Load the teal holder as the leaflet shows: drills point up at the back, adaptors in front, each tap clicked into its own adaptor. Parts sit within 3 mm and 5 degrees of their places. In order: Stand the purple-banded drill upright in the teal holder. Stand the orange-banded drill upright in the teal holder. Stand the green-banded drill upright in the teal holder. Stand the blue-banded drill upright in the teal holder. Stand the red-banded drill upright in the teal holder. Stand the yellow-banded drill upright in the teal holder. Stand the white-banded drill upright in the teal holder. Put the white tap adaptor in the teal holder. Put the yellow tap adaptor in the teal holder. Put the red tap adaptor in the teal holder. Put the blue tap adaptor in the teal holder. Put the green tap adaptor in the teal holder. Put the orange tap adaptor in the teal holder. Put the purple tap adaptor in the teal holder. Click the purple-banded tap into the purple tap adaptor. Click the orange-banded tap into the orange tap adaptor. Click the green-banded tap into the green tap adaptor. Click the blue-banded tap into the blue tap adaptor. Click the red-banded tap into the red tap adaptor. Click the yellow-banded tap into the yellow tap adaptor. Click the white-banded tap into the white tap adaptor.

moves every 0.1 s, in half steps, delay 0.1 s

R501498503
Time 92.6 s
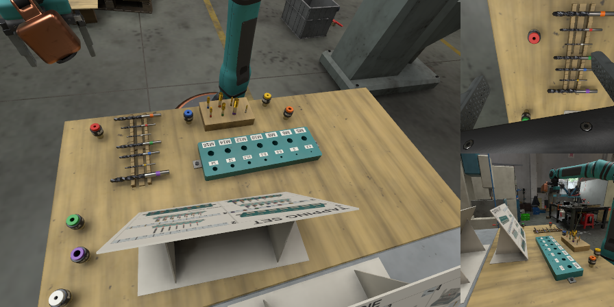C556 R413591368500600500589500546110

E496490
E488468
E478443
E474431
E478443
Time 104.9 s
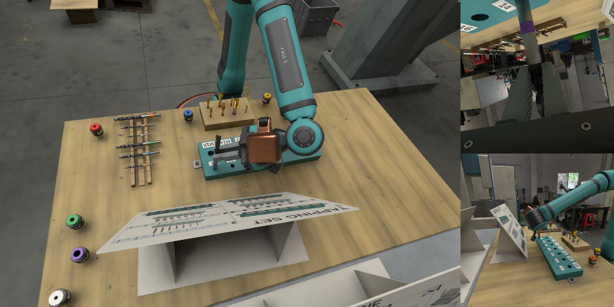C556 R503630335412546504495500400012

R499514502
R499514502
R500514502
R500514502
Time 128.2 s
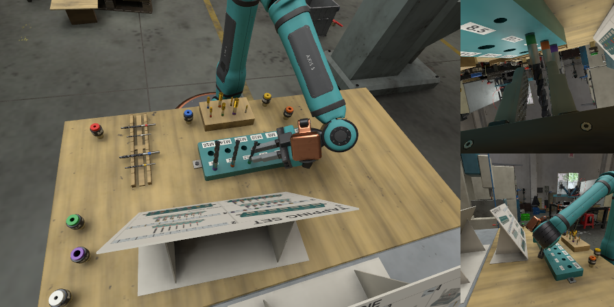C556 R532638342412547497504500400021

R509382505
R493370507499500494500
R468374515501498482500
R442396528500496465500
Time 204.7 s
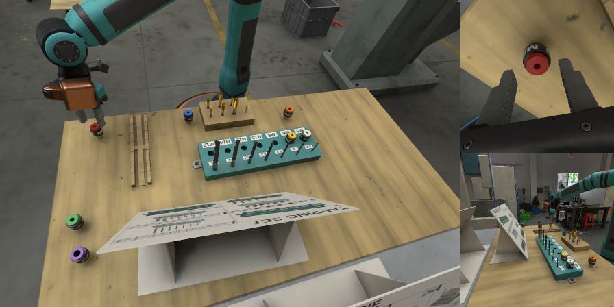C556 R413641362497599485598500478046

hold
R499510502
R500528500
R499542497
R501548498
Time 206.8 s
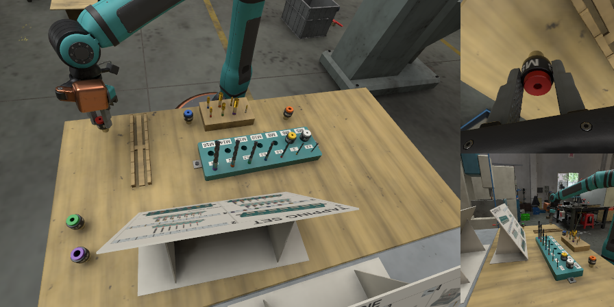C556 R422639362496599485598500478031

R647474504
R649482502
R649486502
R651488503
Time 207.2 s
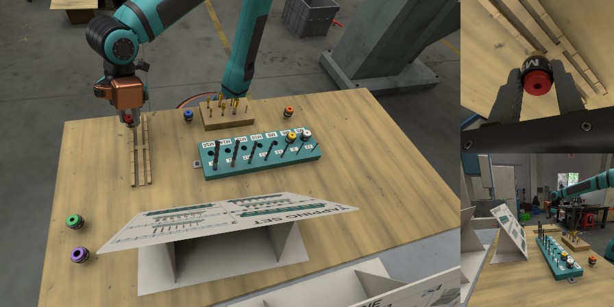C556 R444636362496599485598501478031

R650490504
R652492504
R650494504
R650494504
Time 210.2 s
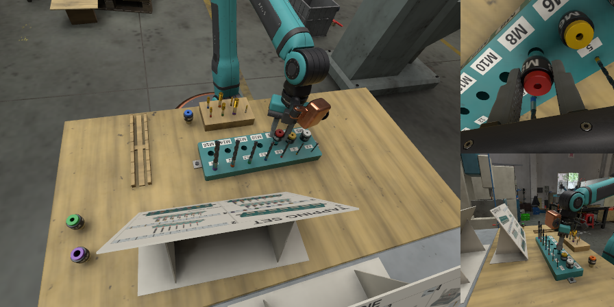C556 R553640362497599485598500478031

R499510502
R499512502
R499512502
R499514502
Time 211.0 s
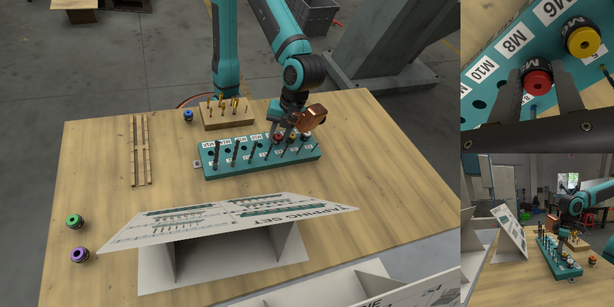C556 R553645362496599485598500478031

R499510502
hold
hold
R499498502
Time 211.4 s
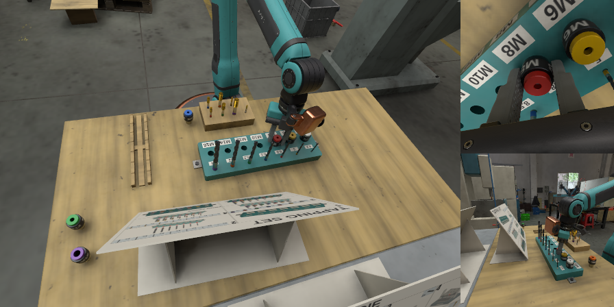C556 R553647362496599485598500478031

hold
hold
R499500502500500500510
R499500502500500500509
hold
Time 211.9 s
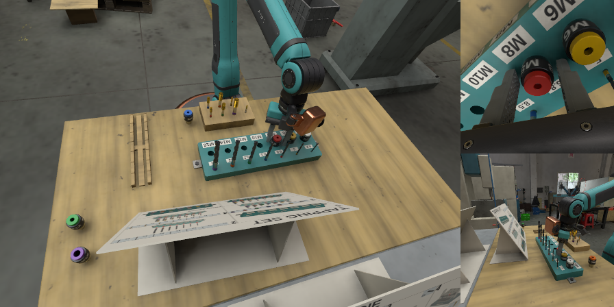C556 R553647362496599485598500478041

R499498502
R499492502
R499470502
R494448503
R467438512500496500500
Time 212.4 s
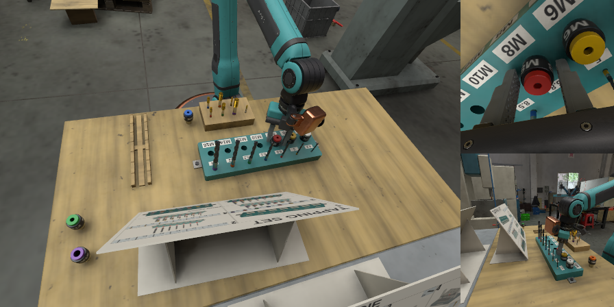C556 R553646362496599485598500478040

R437440521500494500506
R403452532500490500500
R384462537500488500500
R371472541500488500500
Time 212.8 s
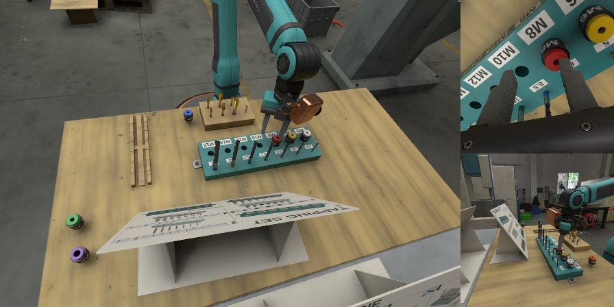C556 R546638364497599485598500481046

R368476542499486502500
R369478543499486502500
R371480541499486502500
R373484540500488503500
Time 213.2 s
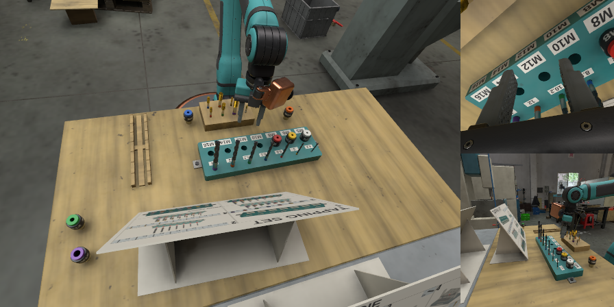C556 R526634370499599484599499488046

R375486538500488503500
R378488538500488503500
R380488537500488503500
R383490537500488503500
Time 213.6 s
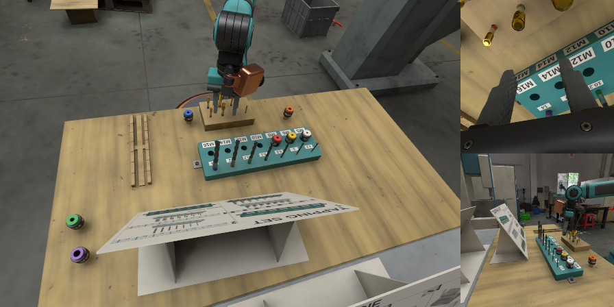C556 R509632375500599484600499494046

R382494537500488503500
R387504535500488503500
R403526530
R424548523501494501500
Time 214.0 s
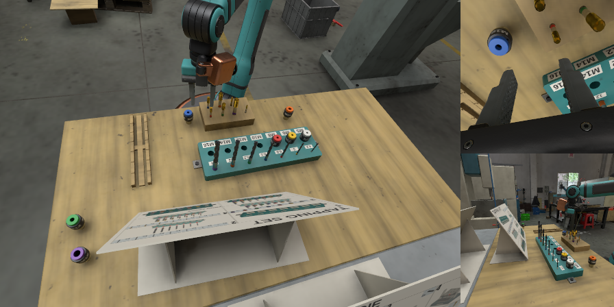C556 R492630381501599484600499500046

R452560514501496501500
R474558508
R489540503
hold
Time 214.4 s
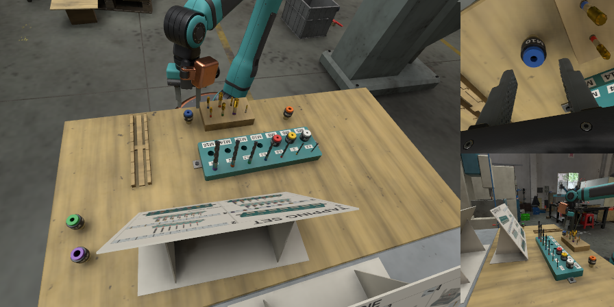C556 R480638384501599484600499504046

hold
R499502501
hold
hold
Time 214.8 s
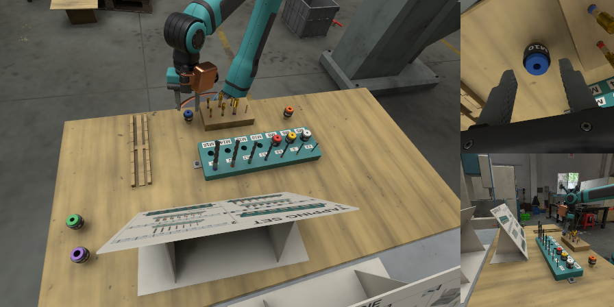C556 R480641384501599484600500504046

R499518499
R499536496
R499548496
R500548497
R500534500
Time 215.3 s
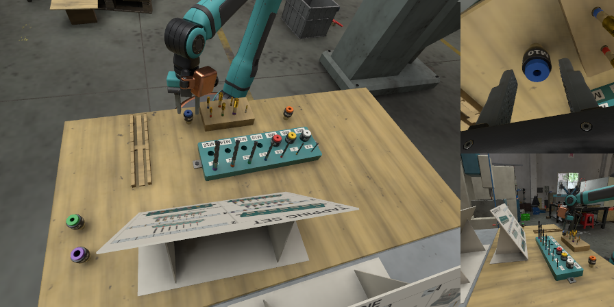C556 R480645384501599484600500504046

R500520500
hold
R499502501500500500460
R499500501500500500460
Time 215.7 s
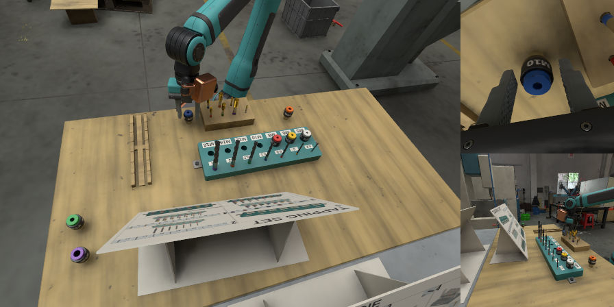C556 R480649383501599484600500504046

R499500501500500500466
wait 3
R499480501
R500458500
R506424497
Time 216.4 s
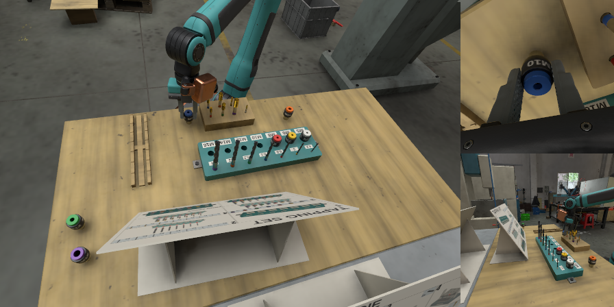C556 R480649384501599484600500504031

R515402493494500500500
R543398481489500500500
R573408465482500499500
R599436453476500498500
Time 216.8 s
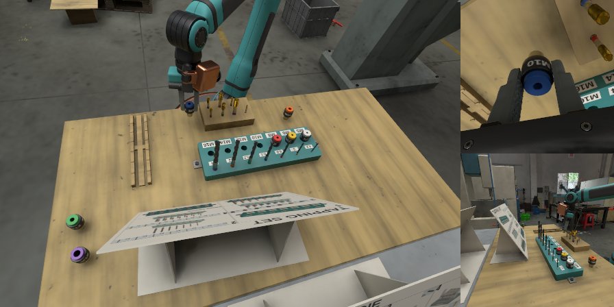C556 R482637382500598482600500504031

R613466447473500497500
R617488448475498497500
R616500451481498496500
R614506452
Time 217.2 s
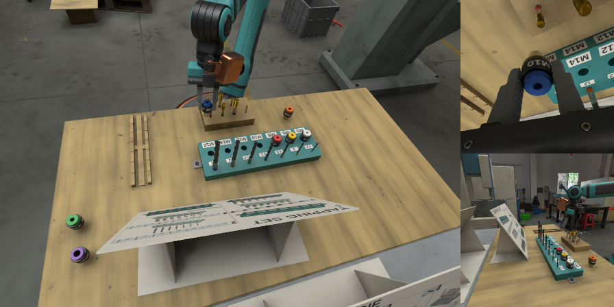C556 R498629375500596471600501504031

R612508454496500497500
R612512455504500498500
R618512453513500498500
R624516453521500498500
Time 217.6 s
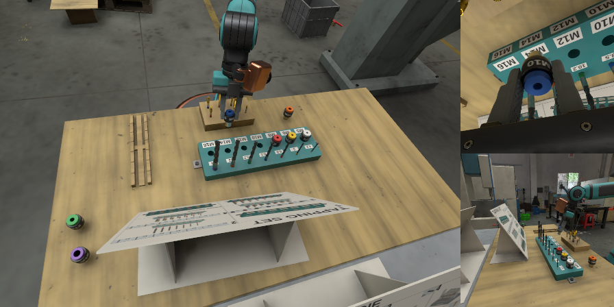C556 R515630368500595467600501504031

R624522455527500499500
R615530459528500500500
R586540470522498500500
R553546483
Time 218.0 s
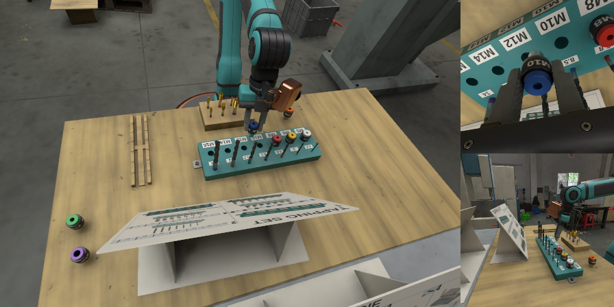C556 R533633361500598479600501504031

R524538494
R508524500501500499500
hold
hold
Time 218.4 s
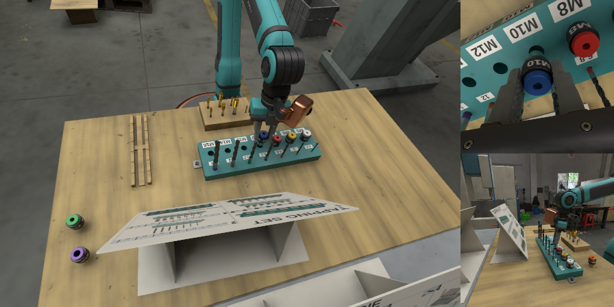C556 R540640359500599484600500504031

hold
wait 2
R499498501
R499500501
R499504501
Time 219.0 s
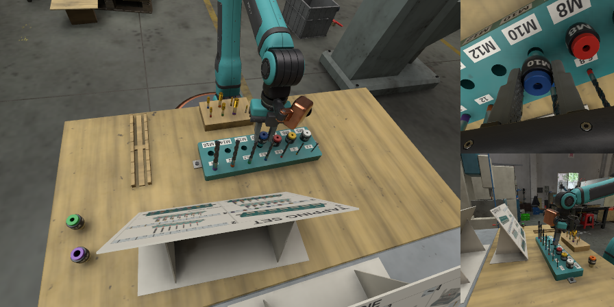C556 R540640359501599484600500504031

R499508501
R499512501
R499514501
R499514501
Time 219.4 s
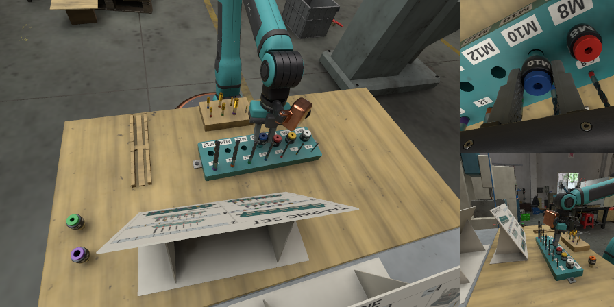C556 R540642358501599484600500504031

R499514501
R499512501
R499512501
R500512503
